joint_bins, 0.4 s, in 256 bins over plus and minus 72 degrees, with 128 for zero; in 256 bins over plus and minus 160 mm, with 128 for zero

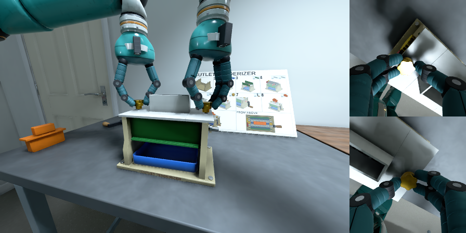R joints 121 20 -85 70 111 -86 113, 450 111 156, -1 0 -100, 78 -62 -1, 18, tips 0 -18 146, 12 19 147, -12 15 146. L joints 79 78 -47 115 -80 102 18, 412 278 156, 0 1 -100, 78 -62 0, 18, tips 0 18 145, 12 -16 146, -12 -19 146. Torso joints 467. Base. Head 29 14. Camera 189 46 187, 85 47 -24, 49 -87 0

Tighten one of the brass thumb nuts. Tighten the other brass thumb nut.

123 128 135 128 121 124 51 52 128 124 128 128 130 128 128 131 128 130 130 123 128 129 125 204 49 128 130 128 128 126 128 128 125 128 129 128 128 128 128 128
